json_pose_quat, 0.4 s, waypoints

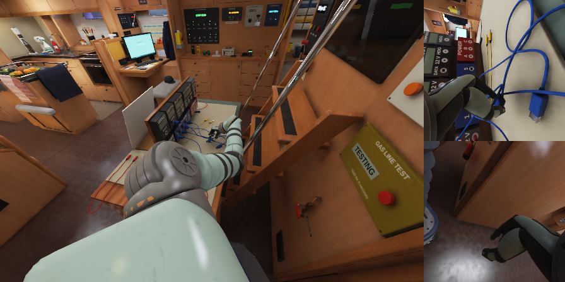R 133 -339 590, 0 0 -100, 99 17 0, 13, tips 13 22 105, 13 57 105, 6 37 62. L 326 657 876, -59 1 -81, -1 -100 0, 5, tips 12 -26 104, 13 -49 105, 6 -38 53. Base. Head 62 42. Camera 54 74 1467, 32 66 -68, 88 -47 -4
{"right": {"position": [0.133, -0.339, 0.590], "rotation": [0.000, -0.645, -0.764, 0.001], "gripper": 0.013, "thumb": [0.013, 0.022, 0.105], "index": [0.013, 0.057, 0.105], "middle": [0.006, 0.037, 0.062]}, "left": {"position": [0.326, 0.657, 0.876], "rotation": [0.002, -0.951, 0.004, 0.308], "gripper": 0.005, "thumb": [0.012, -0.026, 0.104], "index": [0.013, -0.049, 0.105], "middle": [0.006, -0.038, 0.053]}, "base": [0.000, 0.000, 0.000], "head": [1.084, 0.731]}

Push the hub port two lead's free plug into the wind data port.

{"right": {"thumb": [0.013, 0.021, 0.105], "index": [0.013, 0.057, 0.106]}, "left": {"position": [0.317, 0.653, 0.947], "rotation": [0.039, -0.940, 0.102, 0.324], "gripper": 0.000, "thumb": [0.014, -0.042, 0.099], "index": [0.016, -0.032, 0.099]}}
